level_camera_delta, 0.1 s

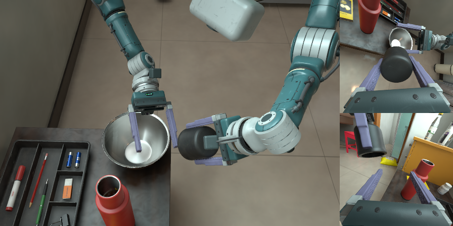R -20 648 387, 20 22 -95, -95 -18 -24, 80. L 70 609 368, -51 78 37, -24 -54 80, 72. Camera 876, 1 80 60, 100 -2 0

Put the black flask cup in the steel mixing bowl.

R539470519493483507500 L500500500500500500488
